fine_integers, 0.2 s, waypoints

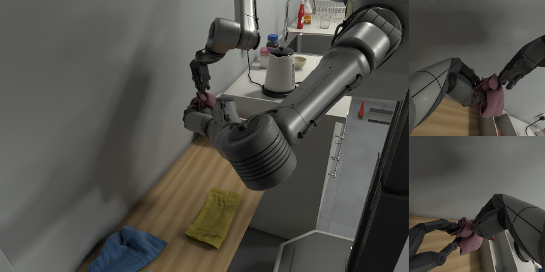R 550 110 372, 0 -1 -100, 85 -53 0, 0, tips 18 46 132, 19 61 136, 5 58 134, -12 54 132. L 544 144 310, 21 -95 -24, -98 -21 0, 14, tips 16 -35 134, 25 -66 135, 6 -65 136, -11 -66 131. Camera 139 1014 818, 35 -77 -54, -92 -38 -6
55027,10998,37209,27427,15230,-69,0,1791,4583,13249,1917,6056,13555,549,5774,13433,-1168,5370,13160,54418,14392,31048,15605,-12614,12226,1396,1606,-3536,13399,2471,-6576,13540,634,-6528,13563,-1100,-6583,13130

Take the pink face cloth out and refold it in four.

55021,11010,37211,27432,15223,-68,0,2096,7303,11834,2123,3948,12653,589,4979,13007,-1170,5450,13161,54498,14225,31088,15608,-12618,12225,795,1609,-3753,13350,2471,-6351,13492,635,-6330,13514,-1101,-6125,13129
